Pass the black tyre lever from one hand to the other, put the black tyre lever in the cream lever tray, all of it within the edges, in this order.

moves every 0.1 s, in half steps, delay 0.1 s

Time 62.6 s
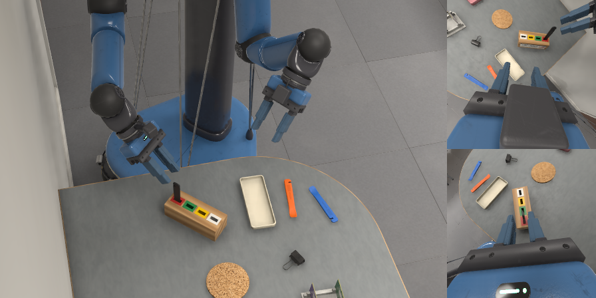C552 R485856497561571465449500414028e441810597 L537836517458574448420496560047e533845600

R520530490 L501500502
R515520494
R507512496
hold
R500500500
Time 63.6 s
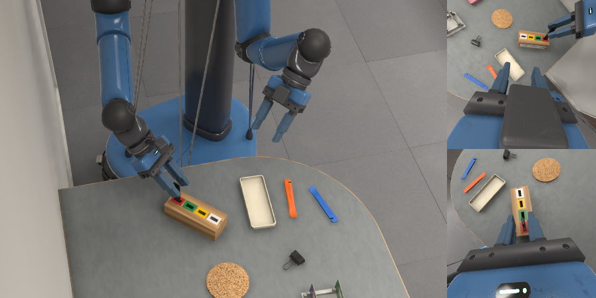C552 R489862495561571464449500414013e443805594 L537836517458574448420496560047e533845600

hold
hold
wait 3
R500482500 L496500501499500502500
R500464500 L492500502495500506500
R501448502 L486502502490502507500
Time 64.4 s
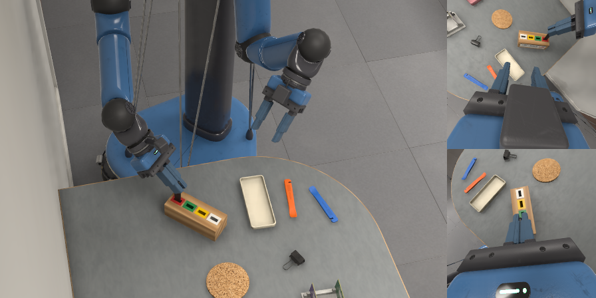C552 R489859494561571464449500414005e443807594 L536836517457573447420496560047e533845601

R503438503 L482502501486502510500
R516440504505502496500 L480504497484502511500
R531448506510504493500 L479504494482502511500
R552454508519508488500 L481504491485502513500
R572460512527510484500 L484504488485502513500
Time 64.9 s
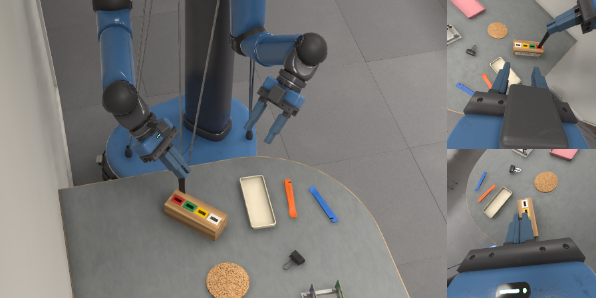C552 R494844496562571467447507416005e446805594 L531837516449560439421496562047e528846610

R581464514528512481500 L485506486484502511500
R581468514528512481500 L486506487484502511500
R573470514527512484500 L486502487484502511500
R564472513523510485500 L486502489486502510500
R546480509516508489500 L490502493492502507500
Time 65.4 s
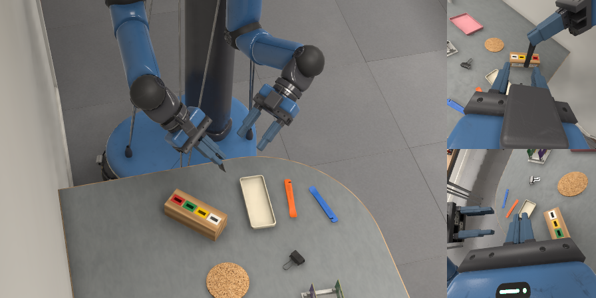C552 R515835499570567477442537428005e454795590 L527838512442545432423497564047e525847615

R528488504510504493500 L494500495495500504500
R513496502 L497500497497500503500
hold
hold
L501498502
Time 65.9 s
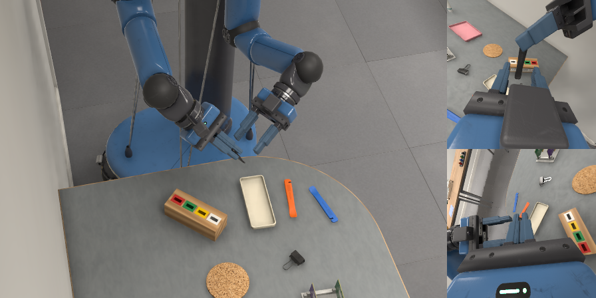C552 R520833500573565480442544432005e456792589 L526839511440541431424497564047e525847615

hold
hold
L494504493500500500487
L488508487
L481512478499500498500
L480514475
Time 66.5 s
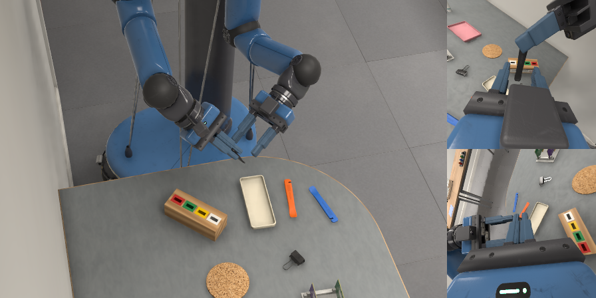C552 R521833500573565480442544432005e456792589 L524840509440541431424497565047e525847615

L484510480
L490506488
L496502495
hold
hold
L498500501500500500466
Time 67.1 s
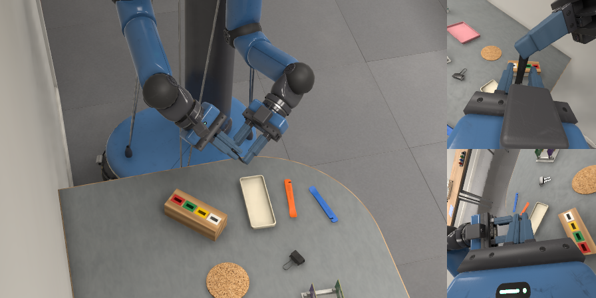C552 R520833500573565480442544432005e456792589 L521842505441541431424498564034e526847614

hold
hold
hold
hold
R500498500
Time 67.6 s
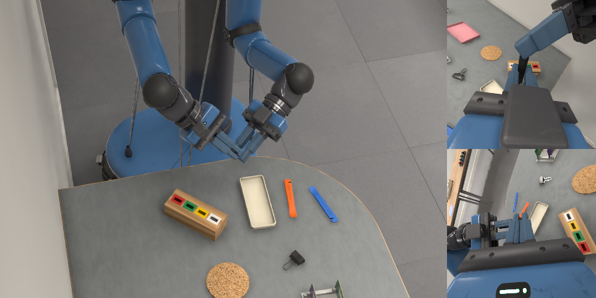C552 R520833500573565480442544432005e456792589 L521842505441541431423498564016e526847614

hold
hold
R500498500500502500531
hold
hold
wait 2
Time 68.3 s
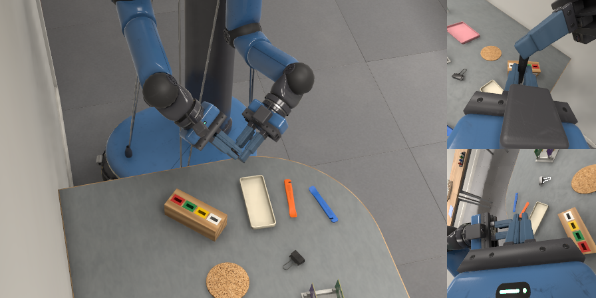C552 R520833500573566480441544432007e456793589 L521842505440541431424498565016e526847614

hold
hold
hold
hold
R490492503
R479482506 L502500499
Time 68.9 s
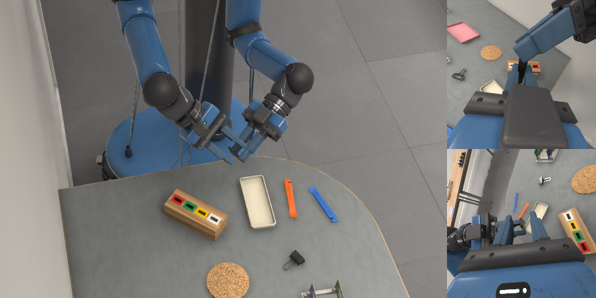C552 R520832500573565479441544432036e455794589 L521842505441541431424498564016e526847614

R463472509 L504504499506498498500
R448464509 L508508498512492497500
R443466506 L512516497517486495500
R449474503 L515524494523482493500
R462484499 L519526492527480492500
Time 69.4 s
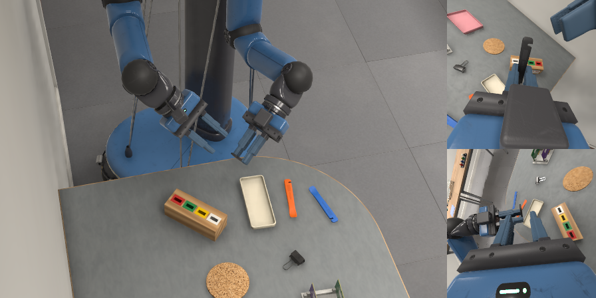C552 R508825502573566479441544433036e450800591 L523845504447550432419493558016e526847613

R476492497 L519526494527482492500
R489498497 L519526494527482492500
L517528495527480492500
L518526497527480492500
L516526497527480492500
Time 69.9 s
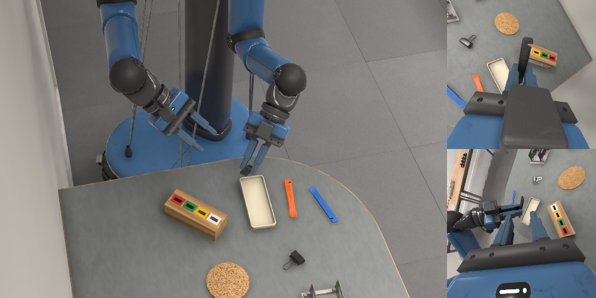C552 R503823501573566479441544432036e447800591 L528853502465572440408486537016e528846606

R500498500 L514528498527480492500
L513528500529482492500
L513528500529482492500
L513528500527480492500
L513526500527480492500
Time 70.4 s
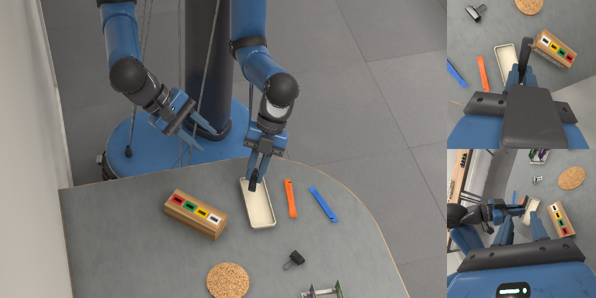C552 R503823501573566479441544433036e447800591 L532862502481588456402486516016e529845598

L511526503527480492500
L509526504527482492500
L507526504527482492500
L506528505527480492500
L506526505527480492500
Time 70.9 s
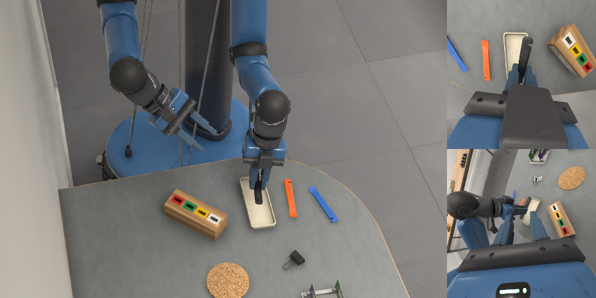C552 R503823501573566479441544433036e447800591 L534869503493597476400491496016e529843590

L506524505525482493500
L504522505521486494500
L502514506515490496500
L501508504510492497500
hold
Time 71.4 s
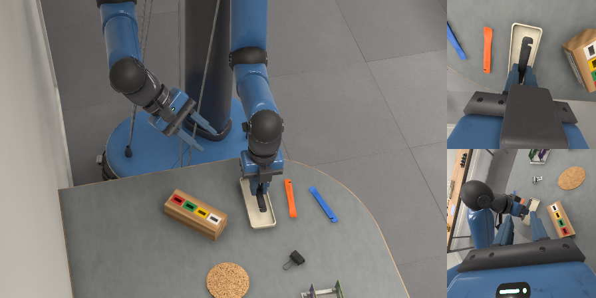C552 R503823501573566479441544433036e447800591 L536875504500600496402500480016e528841582

hold
hold
L500508500
L500516500
L499526502
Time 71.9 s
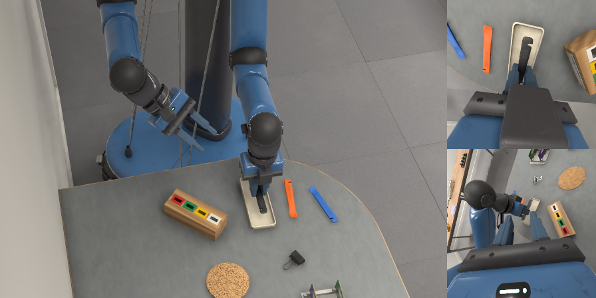C552 R503823501573566479441544433036e447800591 L536877504500600496402500480016e528841582

L499532502
L499532502
L500526500
L500518500
L500508500
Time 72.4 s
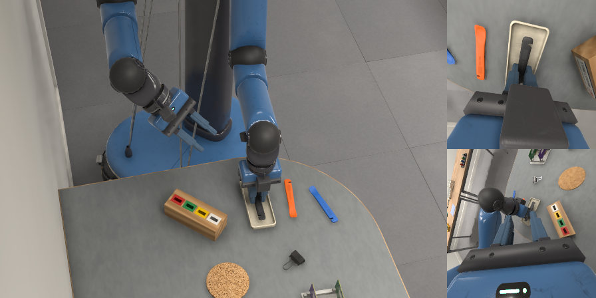C552 R503823501573566479441544432036e447800591 L535884504500600496402500480016e528842584

L500504500
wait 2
L501498502
L501498502500500500510
L500498500500500500509
L500500500
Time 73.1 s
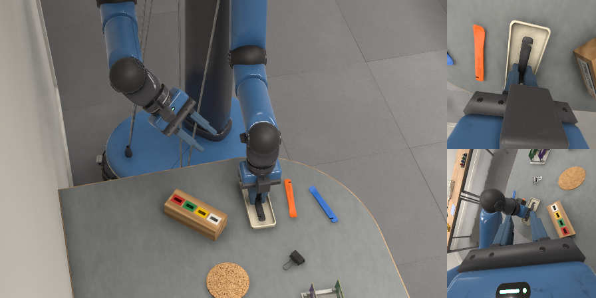C552 R503823501573566479441544432036e447800591 L535885504500600496402500480016e528842585

hold
L500498500
L500486500
L500470500
L500446500493500498500
